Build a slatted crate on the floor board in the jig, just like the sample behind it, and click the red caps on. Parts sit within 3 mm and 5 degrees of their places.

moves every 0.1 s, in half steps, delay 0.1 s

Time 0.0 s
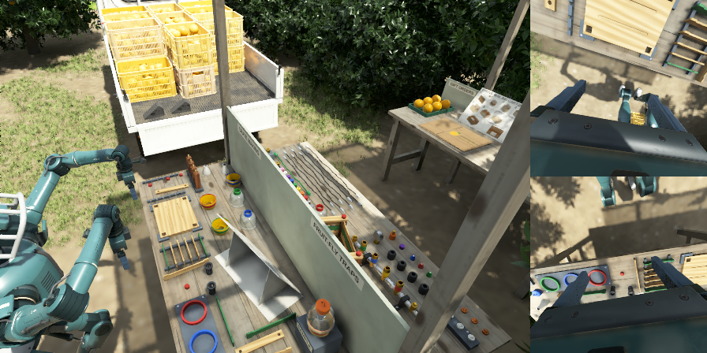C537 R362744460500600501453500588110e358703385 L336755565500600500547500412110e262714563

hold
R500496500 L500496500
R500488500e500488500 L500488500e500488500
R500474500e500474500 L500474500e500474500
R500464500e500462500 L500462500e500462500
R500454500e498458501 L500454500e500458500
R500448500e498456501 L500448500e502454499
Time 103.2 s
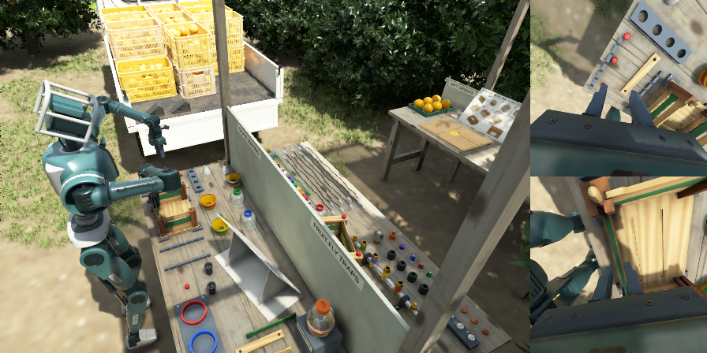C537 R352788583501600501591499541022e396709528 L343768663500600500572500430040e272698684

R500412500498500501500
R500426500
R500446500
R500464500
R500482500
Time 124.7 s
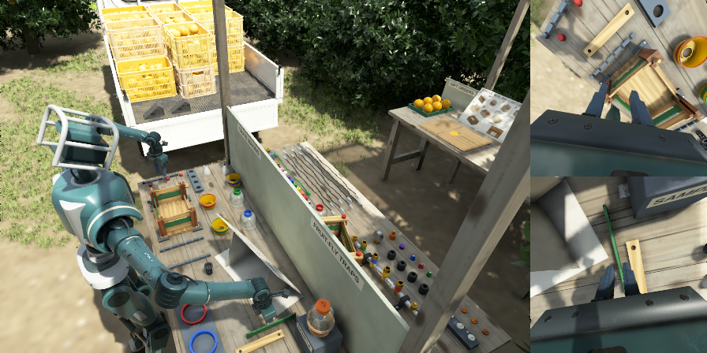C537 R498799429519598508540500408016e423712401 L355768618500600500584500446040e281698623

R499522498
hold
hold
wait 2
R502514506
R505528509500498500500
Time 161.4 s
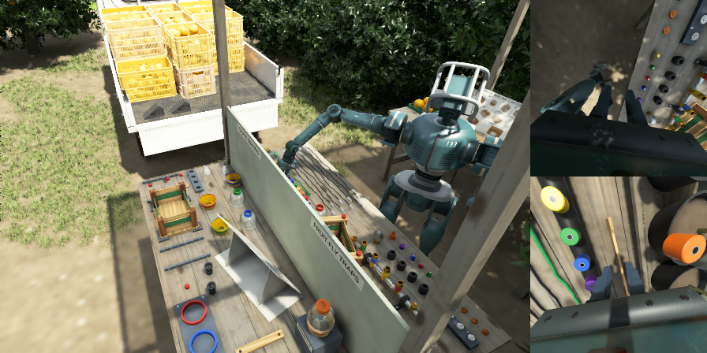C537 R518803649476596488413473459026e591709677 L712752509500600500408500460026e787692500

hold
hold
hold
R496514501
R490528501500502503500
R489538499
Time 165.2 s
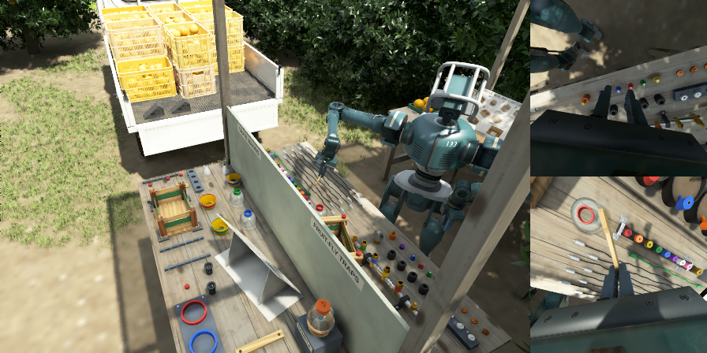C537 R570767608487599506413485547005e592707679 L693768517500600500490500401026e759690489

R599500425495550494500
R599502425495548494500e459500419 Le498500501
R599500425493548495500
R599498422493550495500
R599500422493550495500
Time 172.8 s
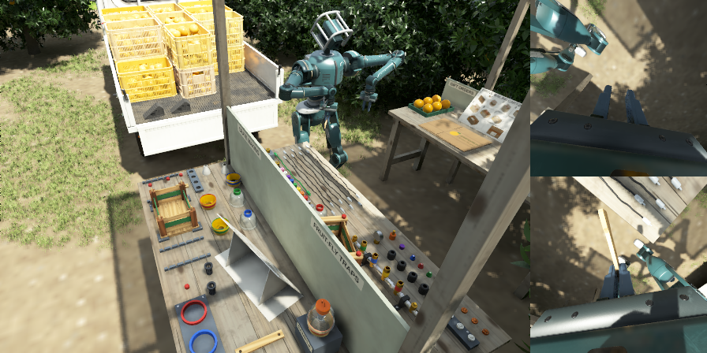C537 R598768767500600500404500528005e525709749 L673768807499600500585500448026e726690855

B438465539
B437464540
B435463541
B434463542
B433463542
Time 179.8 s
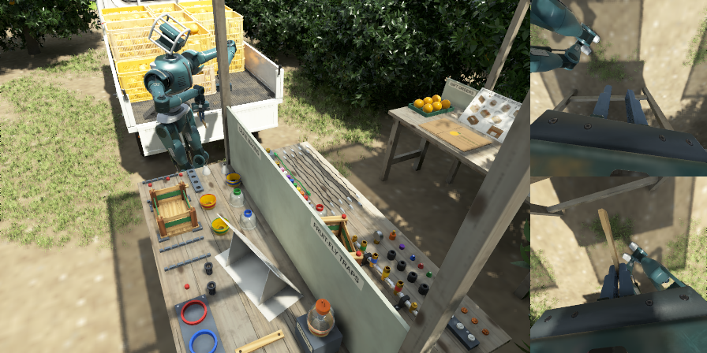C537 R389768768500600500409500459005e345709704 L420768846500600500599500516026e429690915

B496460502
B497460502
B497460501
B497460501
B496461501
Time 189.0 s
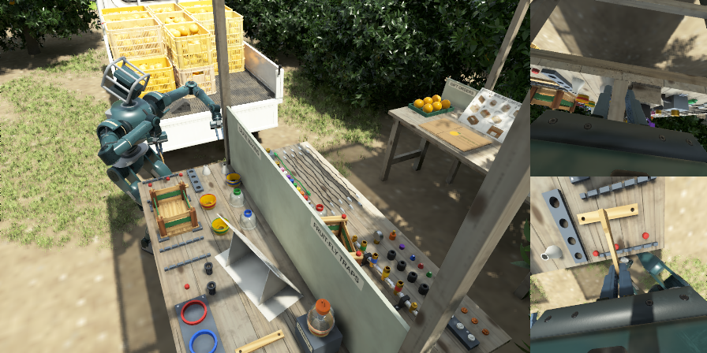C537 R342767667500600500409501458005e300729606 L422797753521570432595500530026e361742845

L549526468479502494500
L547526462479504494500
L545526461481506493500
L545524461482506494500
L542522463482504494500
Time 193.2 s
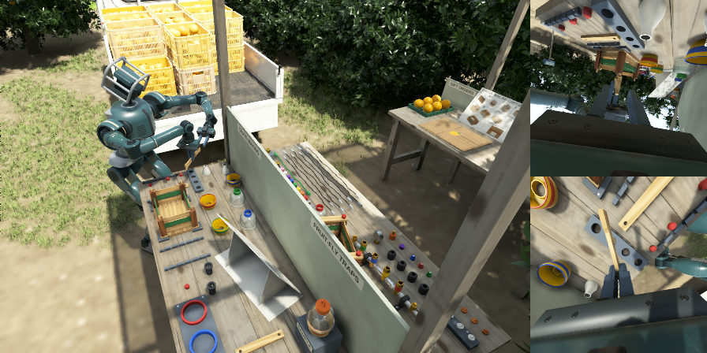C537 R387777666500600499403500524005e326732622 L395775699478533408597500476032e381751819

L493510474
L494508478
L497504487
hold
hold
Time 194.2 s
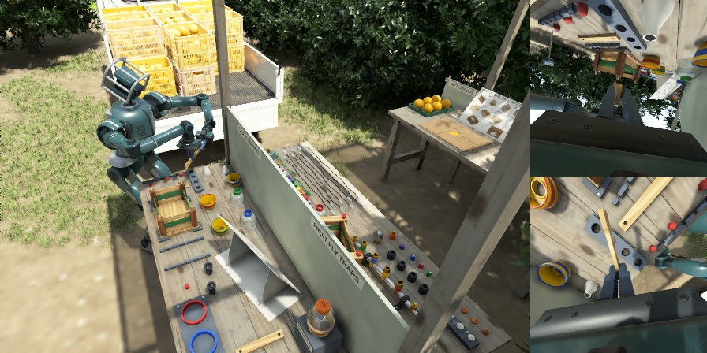C537 R387777666500600499403500524005e326732622 L393778692478534408597500476015e384752814

hold
hold
hold
R500500500500500500525
hold
hold
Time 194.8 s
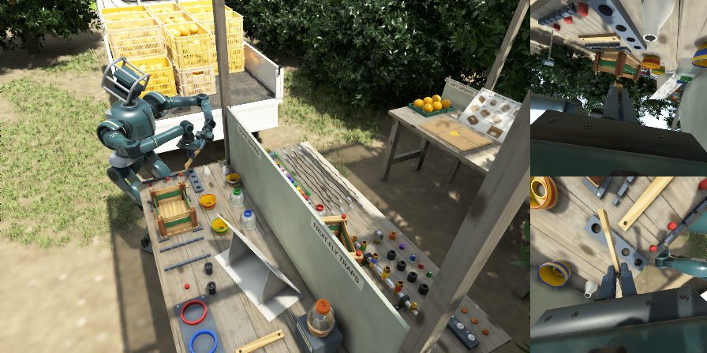C537 R387777666500600499403500524015e326732622 L393779692478534408597500476005e384752814

hold
hold
hold
R500492500
R500476500
R500456500
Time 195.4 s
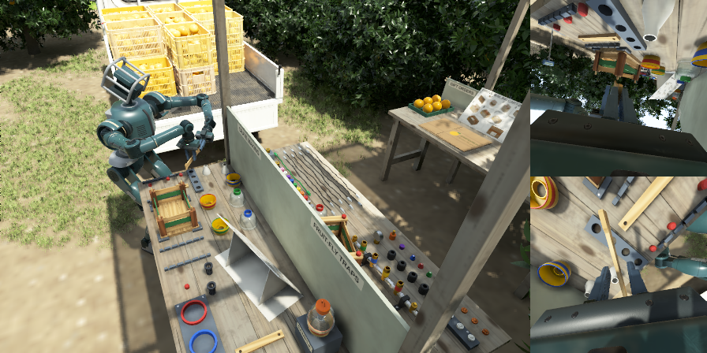C537 R387776666500600499403500524030e326731622 L393779692478534408597500476005e384752814

R500440500
R500440500
R501454502
R500472500
R500488500
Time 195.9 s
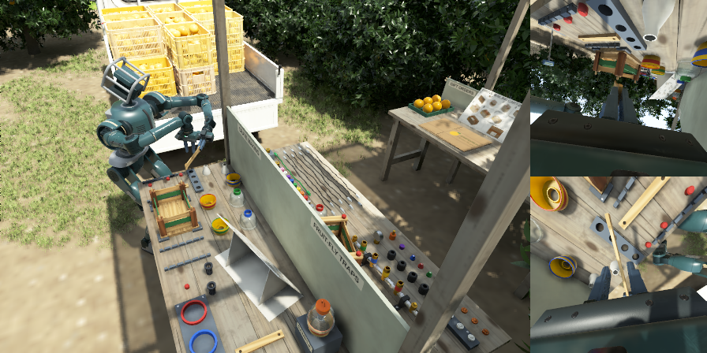C537 R387763666500600499403500524030e326726624 L393778692478534408597500476005e384752814

hold
hold
L504500517
L509500537
L515500563
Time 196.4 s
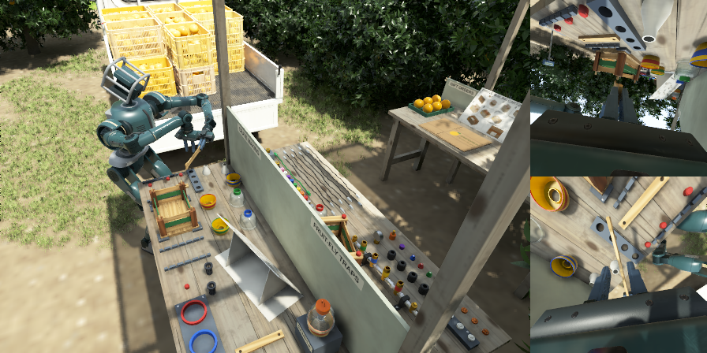C537 R387762666500600499403500524030e326725625 L394779693478534408597500476005e383752815

L520500581
L524500595
L524502604501498502500e454494569
L525504608501496502500e450488567
L526502607502494499500
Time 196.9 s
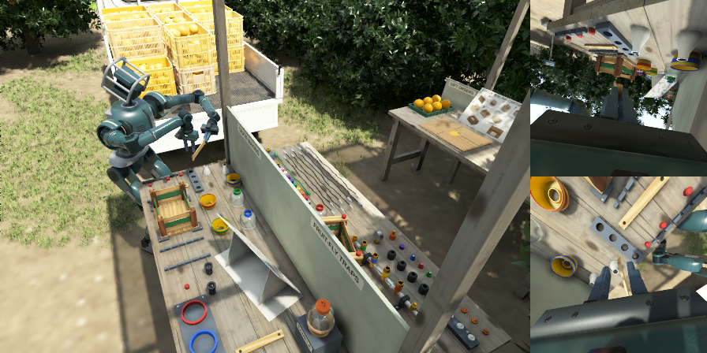C537 R387762666500600499403500524030e326725625 L399779715478534408597500477005e374753831

L526504607504490499500
L526504607506486500500
L524504607506484500500
L526506607506484498500
L526506607506484498500
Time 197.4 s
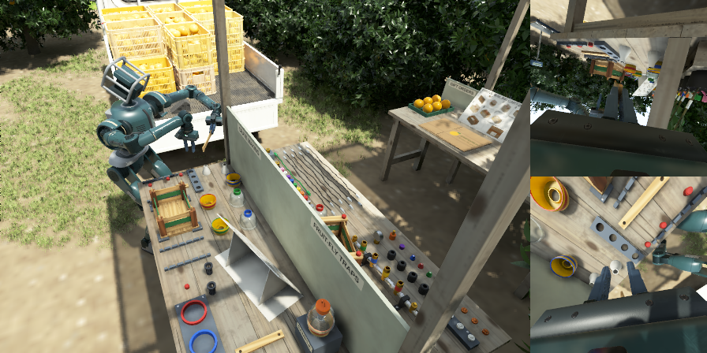C537 R387762666500600499403500524030e326725625 L406780746490538408599501489005e359749846

L528506605506482500500
L537508603508478501500
L547512594511472501500
L558518576514468501500
L561520558514464501500
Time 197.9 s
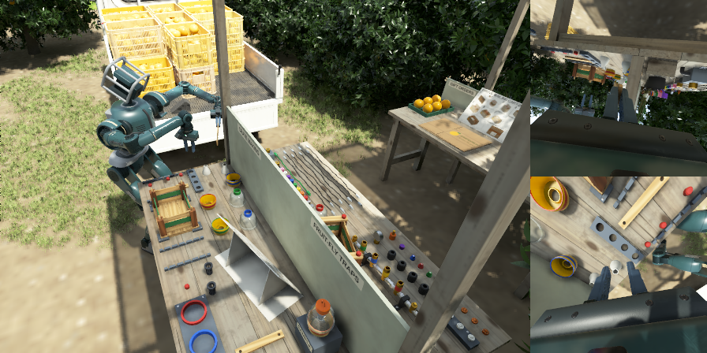C537 R387762666500600499403500524030e326725625 L416782773508545411600501510005e345745855

L553516539513470502500
L538512523507478502500
L521506509504488502500
hold
L500498500
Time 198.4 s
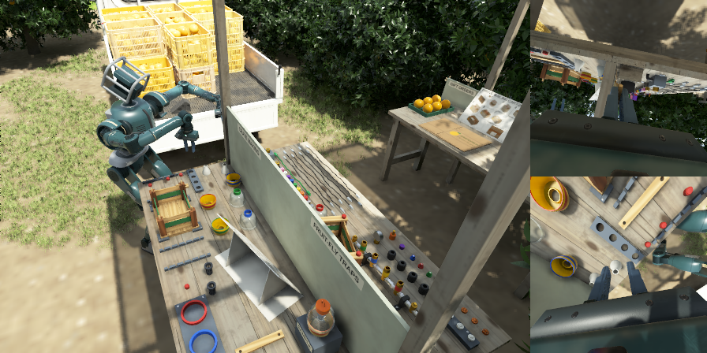C537 R387762666500600499403500524030e326725625 L426785781525552418596501529005e344745855

hold
L500500500
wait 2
L505504485
L512506468
L517508456
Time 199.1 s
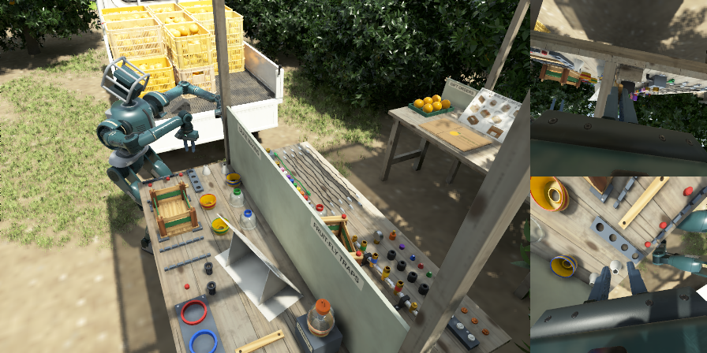C537 R387762666500600499403500524030e326725625 L426786779525552418596501529005e345745855

L520508453500498500500
L521508450
L521508450499498498500
L518508450
L516510452e534504478
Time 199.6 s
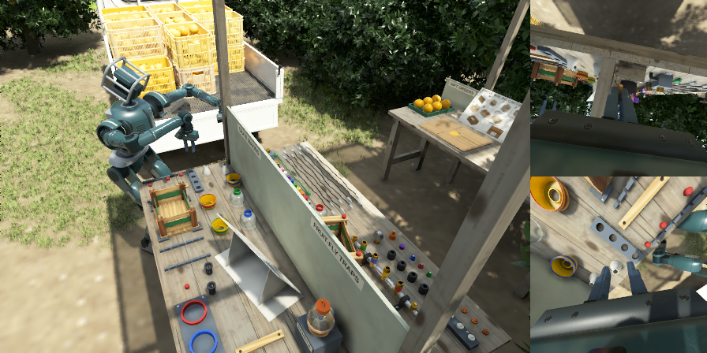C537 R387762666500600499403500524030e326725625 L432788766526551418595500530005e353748850

L516508457
L514506461
L510510465
L511510467
L508510467
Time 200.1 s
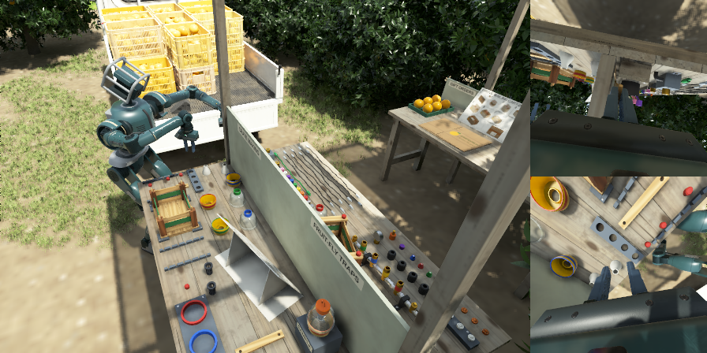C537 R387762666500600499403500524030e326725625 L435790755526551418595500530005e361750845

L508510467
L508510467
L508508467
L508508467
L509508468
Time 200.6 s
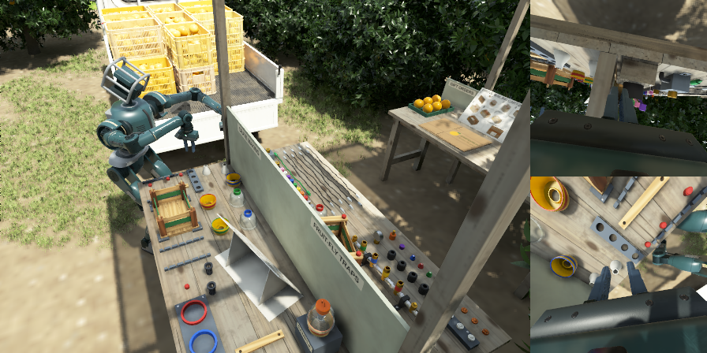C537 R387762666500600499403500524030e326725625 L438793746526551418595500530005e366751840

L508508469
L508508472
L504504483
hold
hold
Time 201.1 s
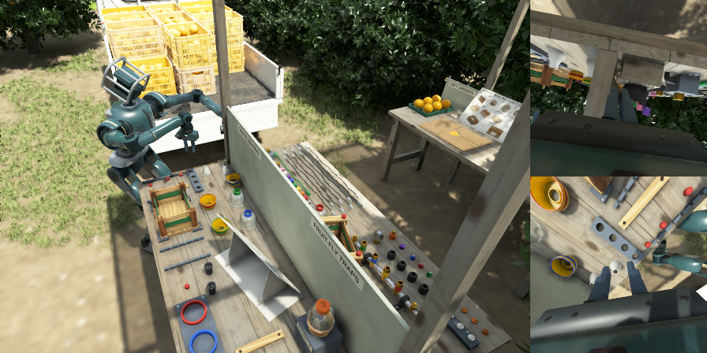C537 R387762666500600499403500524030e326725625 L439795740526551418595500530005e370753835

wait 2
L500506497
L500512494
L501514492
L501514492
L502514493
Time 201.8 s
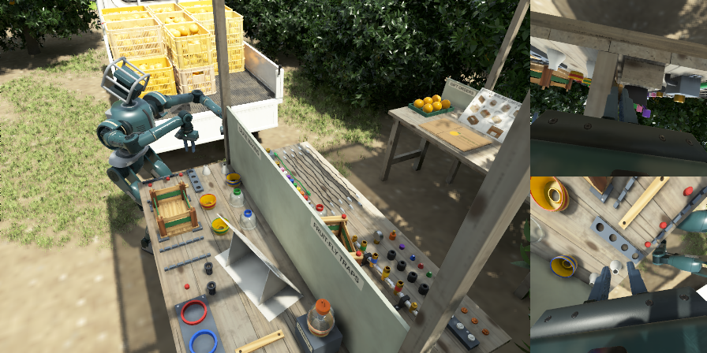C537 R387762666500600499403500524030e326725625 L439796739526551418595500530005e371754834

L502512496
L500506497
hold
hold
hold
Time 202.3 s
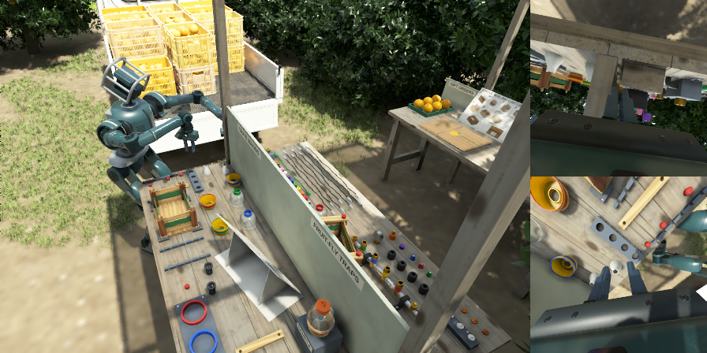C537 R387762666500600499403500524030e326725625 L439799738526551418595500530005e372755833

hold
L502502499
L500504497
hold
L500504500
hold
L500502500
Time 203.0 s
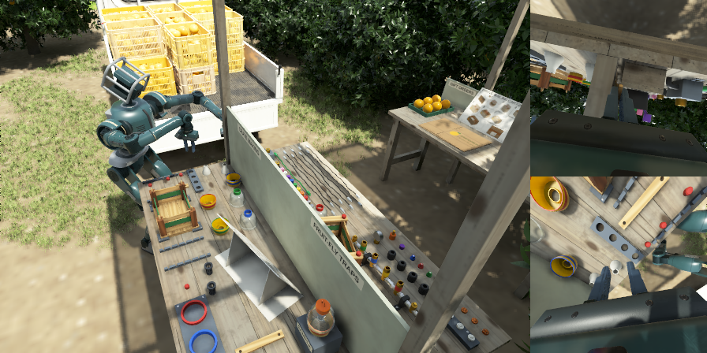C537 R387762666500600499403500524030e326725625 L439799738526551418595500530005e372755833

hold
hold
hold
L503502495
L505502488
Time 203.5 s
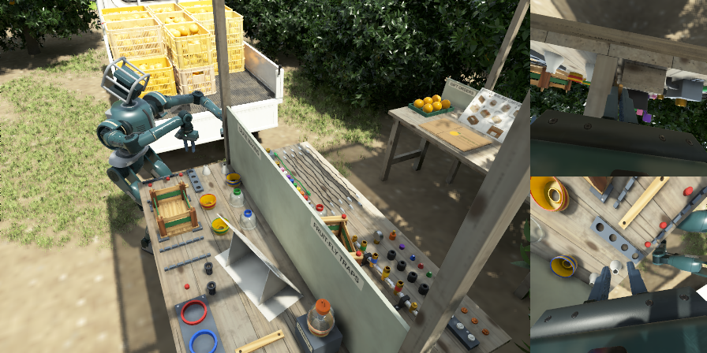C537 R387762666500600499403500524030e326725625 L440799738526551418595500530005e372755833

L507502483
L507500483501498502500
L507500483
L508500485
L510500484
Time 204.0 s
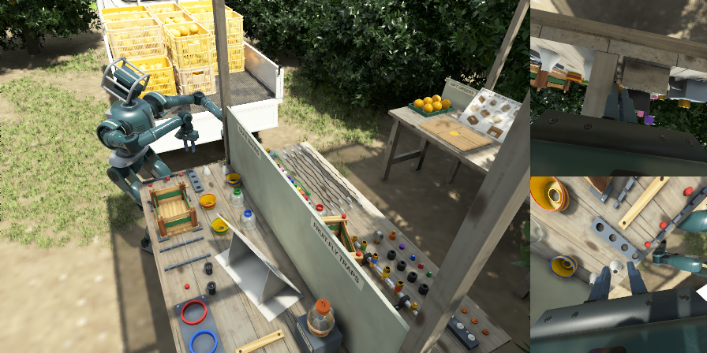C537 R387762666500600499403500524030e326725625 L441799734526551418595501531005e374755830

L508500482
L507502483
L507502486
L508502485
L508500485
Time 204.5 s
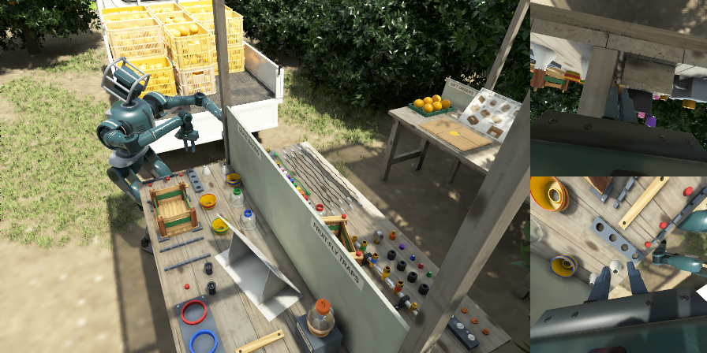C537 R387762666500600499403500524030e326725625 L443799729526551418595501531005e376756827

L507500483
L507500483
L507500483
L507500483
L507500483
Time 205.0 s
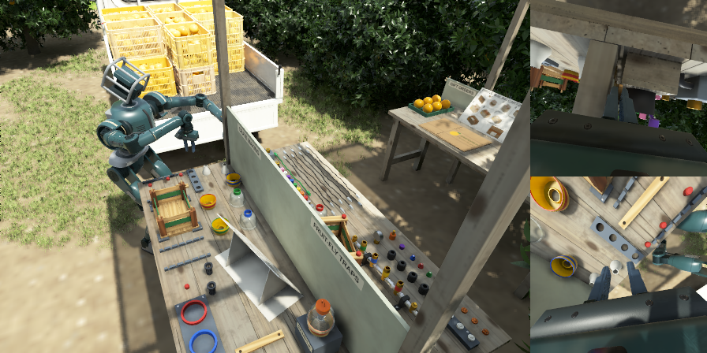C537 R387762666500600499403500524030e326725625 L445799725526551418595501531005e379756823

L508500485
hold
hold
hold
hold
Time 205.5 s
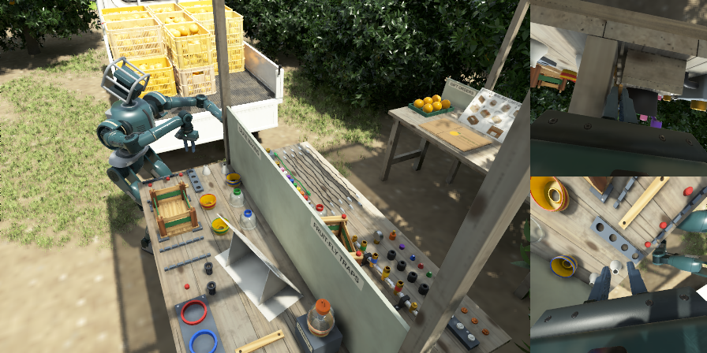C537 R387762666500600499403500524030e326725625 L446800723526552418595501531005e380756820

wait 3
L500490503
L498480507503500500500e500478506
L493478517e496478514
L491486526e490488522
L486496536e484496530
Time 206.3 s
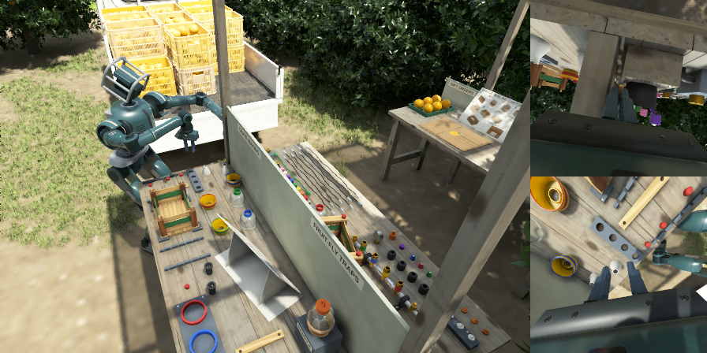C537 R387762666500600499403500524030e326724625 L446796724526553419595500531005e380753822

L484496540
L481498543
L483498544
L483500544
L483500544
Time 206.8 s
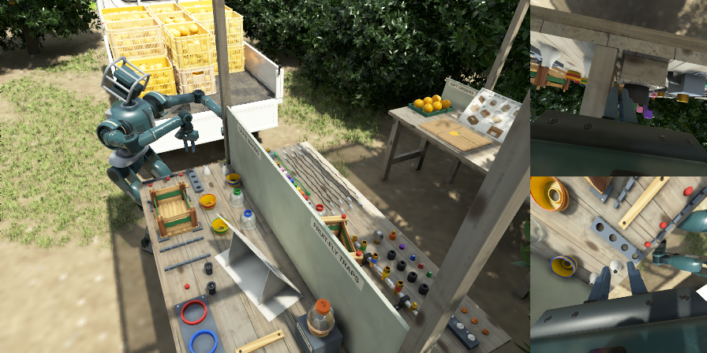C537 R387762666500600499403500524030e326725625 L441795736526553419595500531005e374752831

L483498544
L484498543
L483500541500502500500
L486502542
L490504540497502500500
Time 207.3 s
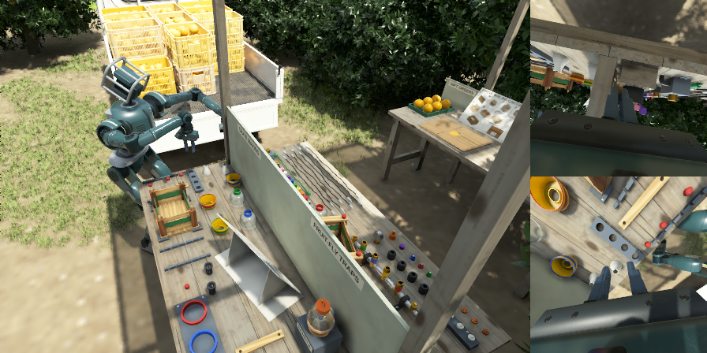C537 R387762666500600499403500524030e326725625 L437795746526553419595500531005e367751839

L493508538496504501500
L496510535494504500500
L496512532496504498500
L496512530495504497500
L497514527493504498500
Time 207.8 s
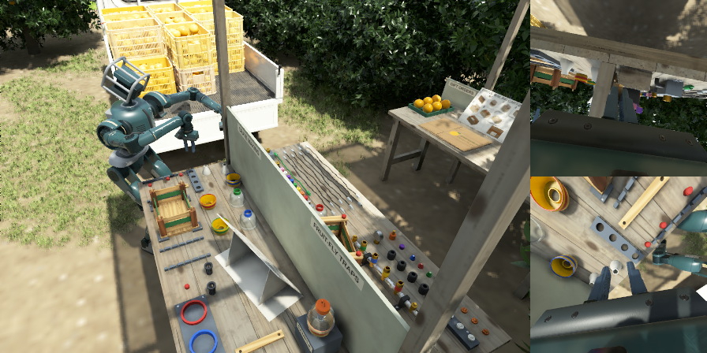C537 R387762666500600499403500524030e326725625 L435797756524550417596501528005e362753844

L499520517493502498500
L502524509493502498500
L503526503493502498500
L504526502493502498500
L503526503493502498500
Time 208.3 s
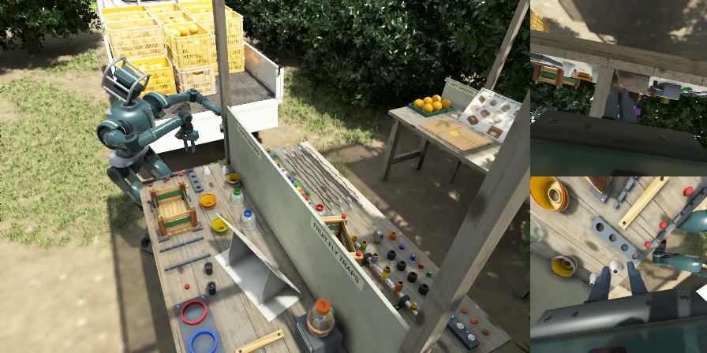C537 R387762666500600499403500524030e326725625 L435803760522544413597500525005e361756844

L503526503493502498500
L501526502490502498500
L503526500490502498500
L503526503493502498500
L503524503493502498500
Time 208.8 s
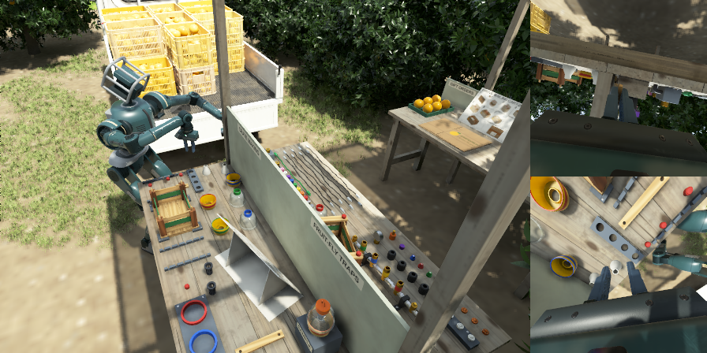C537 R387762666500600499403500524030e326725625 L436810761521537410597501523005e361761842

L501524502493502498500
L501522502493500498500
L501514502
hold
hold
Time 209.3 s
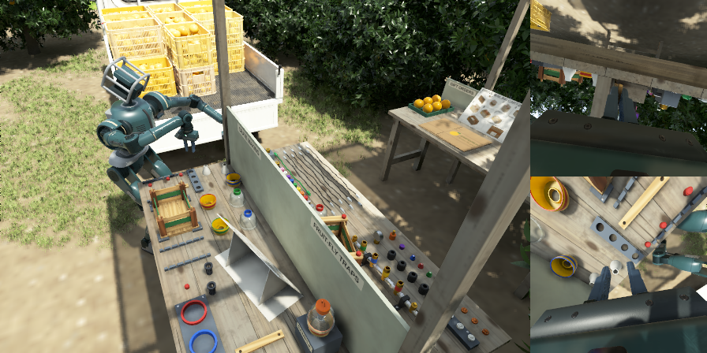C537 R387762666500600499403500524030e326725625 L436815761521532408597500522005e362766840

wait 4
L501502489
L502504477
L502506472500498500500
L503506473500496500500e511500491
L502504475
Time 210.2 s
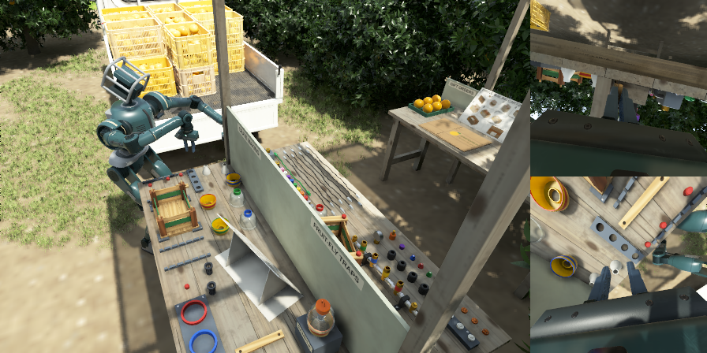C537 R387762666500600499403500524030e326725625 L436816758522532408597500523005e363767839

L502502475500498500500
L500502476500498500500
L502500477
L502500477500496500500
L503500479
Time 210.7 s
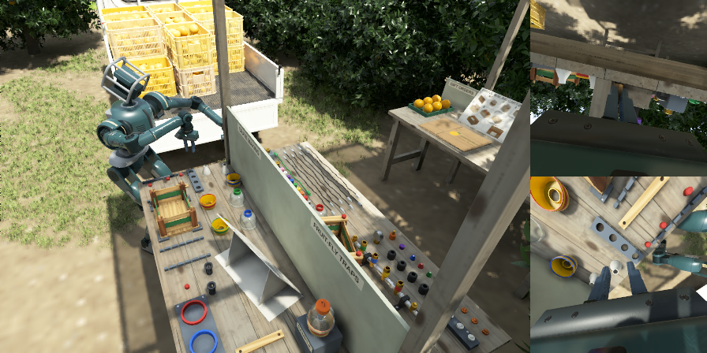C537 R387762666500600499403500524030e326725625 L437817751524533408597500525005e365767836

L501502480
L504500483498498501500
L504500486
L501500489500498500500
L501500489500496500500
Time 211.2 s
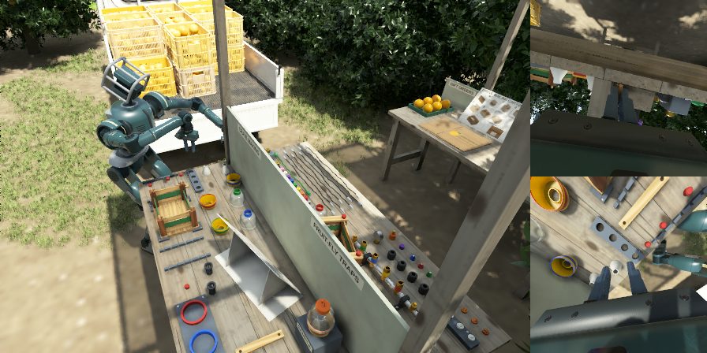C537 R387762666500600499403500524030e326725625 L438817746526532409596501527005e366768835

L499500487500496500500
L501500489500496500500
L498500489500494500500
L499500490500494500500
L501500489500494500500
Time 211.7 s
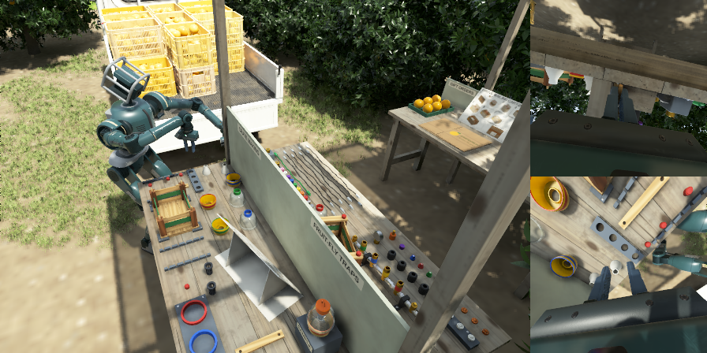C537 R387762666500600499403500524030e326725625 L438817744529533410595501530005e367769834

L501500489500496500500
L501500489500496500500
L501500489500496500500
L501500489500496500500
L501500489500496500500
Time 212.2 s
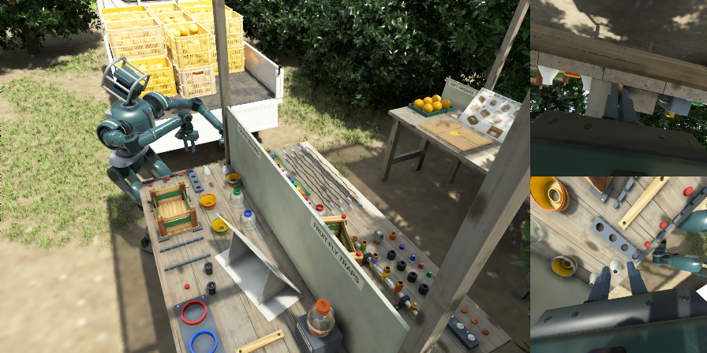C537 R387762666500600499403500524030e326725625 L438817741533533411594501535005e367769834

L501498489500496500500
L501500489500494500500
L502500490
L500500494
hold
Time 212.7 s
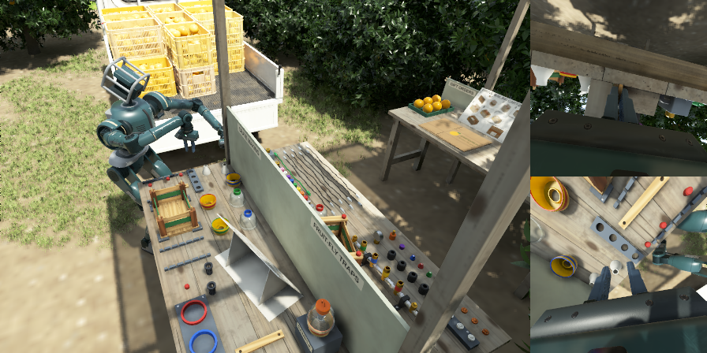C537 R387762666500600499403500524030e326725625 L438817738537533413592501539005e367770833

L499500498
hold
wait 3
L496498511
L493496519503500500500
L491494526
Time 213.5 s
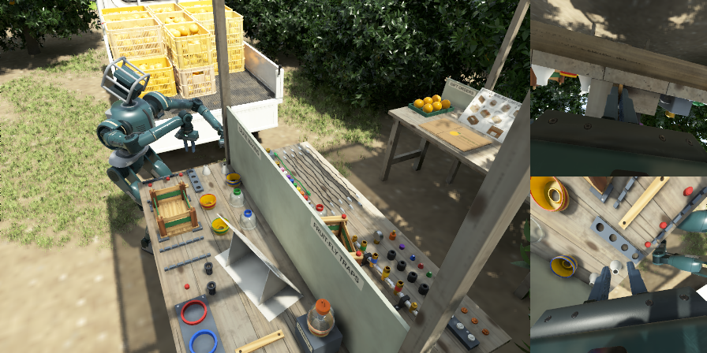C537 R387762666500600499403500524030e326725625 L438817738537533413592501539005e367769833

L490492525503500500500
L490496525503502503500
L496496522503504503500
L503496519503510500500
L509496511502514499500
